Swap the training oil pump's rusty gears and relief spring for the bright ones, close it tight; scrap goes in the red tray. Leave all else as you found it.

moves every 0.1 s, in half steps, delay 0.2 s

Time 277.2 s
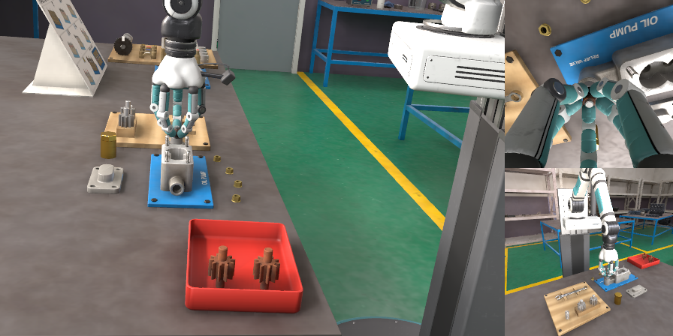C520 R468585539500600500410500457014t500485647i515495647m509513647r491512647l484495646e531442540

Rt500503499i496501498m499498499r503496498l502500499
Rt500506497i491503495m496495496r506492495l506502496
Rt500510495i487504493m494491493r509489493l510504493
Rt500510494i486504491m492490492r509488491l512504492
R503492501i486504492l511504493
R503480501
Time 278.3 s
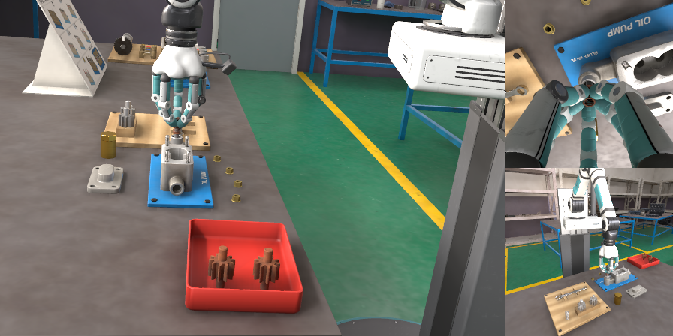C520 R468579539500600500410500457010t500487647i513496647m509511646r492510647l487496646e534439540

R503476501
R501494502
hold
hold
R514496475
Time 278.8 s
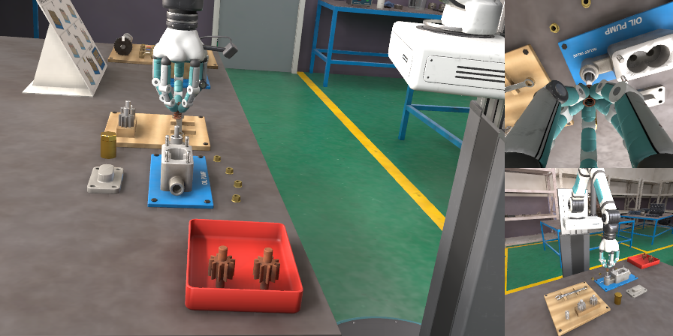C520 R468572539500600500410500457010t500487647i513496647m509511646r492510647l487496646e538435540

R525494444
R533494417m492492493r509489492l510503494
R540496402
R543496394
R545498393
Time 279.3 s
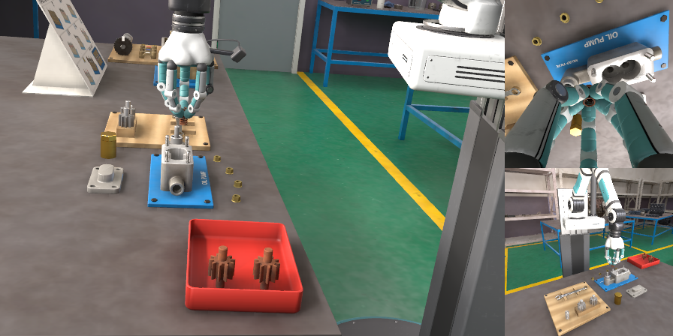C520 R472572528500600501410500457010t500487647i513496647m509511646r492510647l487496646e540433535

R545500393
R545498393i486502492m492492494
R545498393
R545498393
R544498391
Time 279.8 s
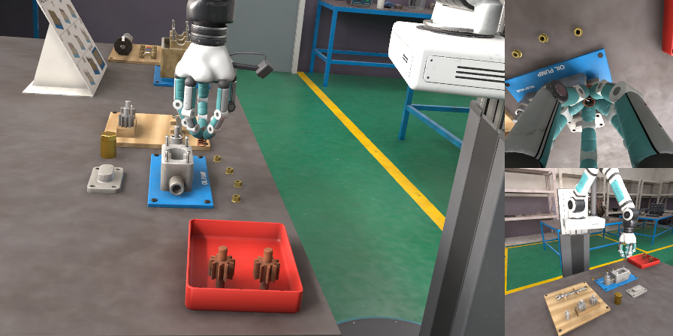C520 R485571495500600501410500457010t500487647i513496647m508511646r492510647l487496646e546431521

R542498392
R543498394
R545500395
R544508396
R539522404
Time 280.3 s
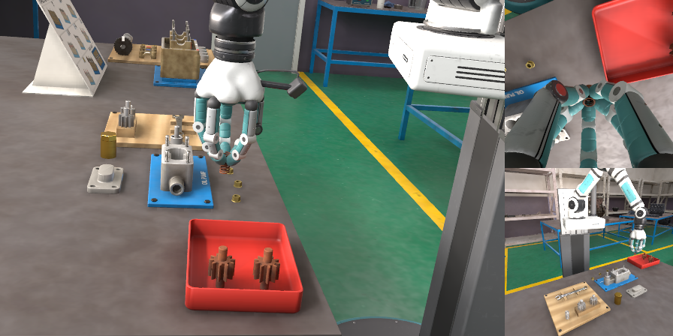C520 R497572465500600501410500457010t500487647i513496647m508511646r492510647l487496646e551432507

R528542437
R515550468
R505534491
R502510499
hold
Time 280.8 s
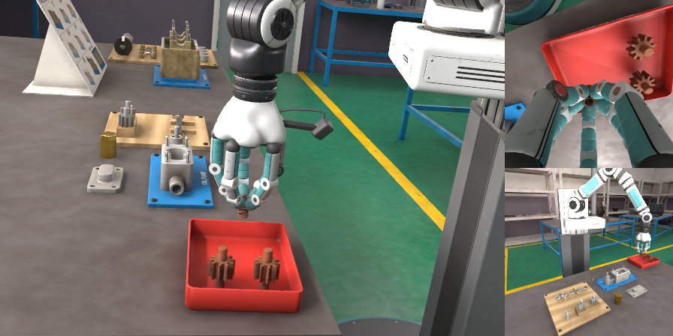C520 R504581446500600501410501457010t500487647i513496647m508511646r492510647l487496646e551440494

hold
R501524502
R501550502
R501556502
R503544501
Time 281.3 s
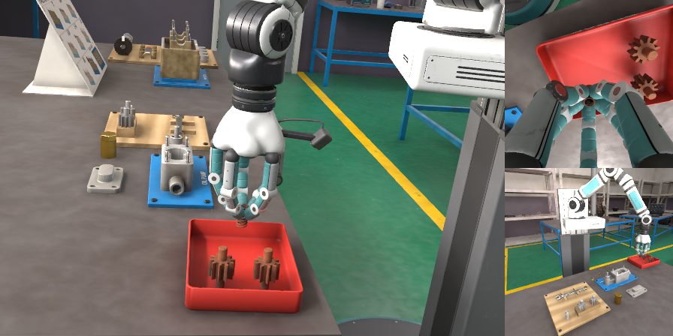C520 R504585446500600500410500457010t500487647i513496647m508511646r492510647l487496646e550443493

R503534501
R503524503
R502512504
hold
hold
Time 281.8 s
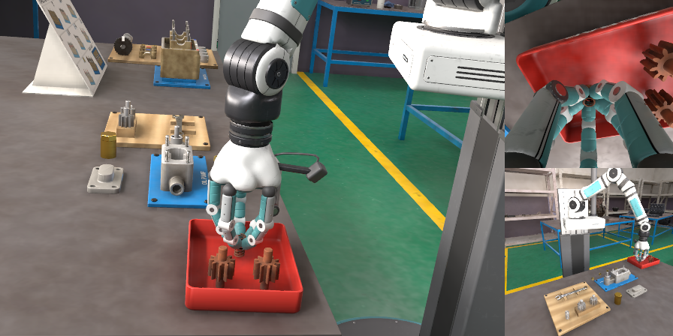C520 R504596446500600500410500457010t500487647i513496647m508511646r492510647l487496646e546450489

hold
Rt500505497i493501496m496496497r504494496l505502497
Rt500499500i499500500m500499500r500499500l501500500
Ri501500500m500501500r500501500l499500500
Rm500501500r500501500
Rt500500499i501500499m500501499l499500499
Rt500499499m501501499r499501499
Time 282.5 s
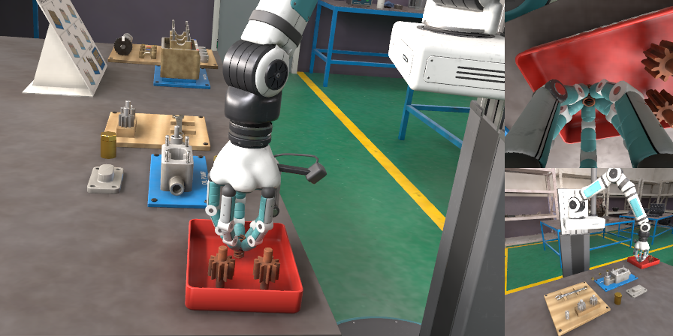C520 R504596447500600500410500457013t500485647i514496647m509512646r491511648l486495646e546450489

Rt500494499i505498499m503504499r497504499l495498499
Rt500492500i507497500m505506500r495508499l493498500
Rt500494501m504505501r496506500l494498501
Ri503498500m502503501
R503484501r500501500l499500501
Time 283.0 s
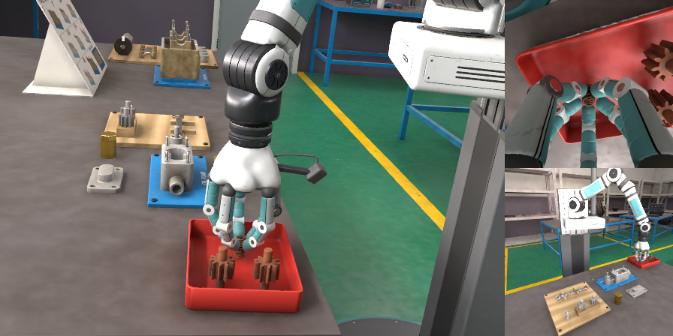C520 R504596447500600500410500457021t500481646i518495646m511515645r489514646l482494645e546450489

R503460501
R503456501
R503476501
hold
hold
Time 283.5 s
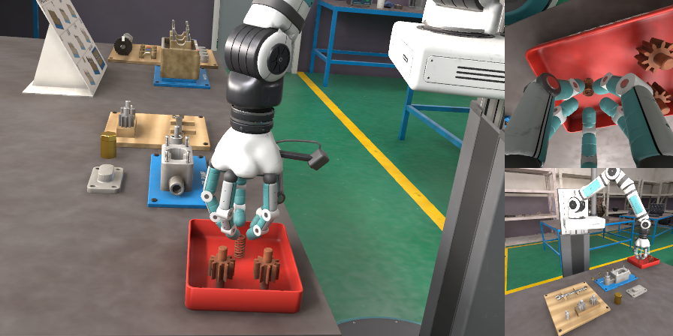C520 R504590447500600500410500457028t500478647i521493646m513518646r487518647l479493647e548446491

R501498502
R500482504t500502499i498501500m499498500r501498500l502500500
R496452512t500504498i497501499m498497499r502496498l504501498
R484436535t500502500i500500501m500500501r500499500l501500500
R467442568i500501500m499500500r500499500l501500500
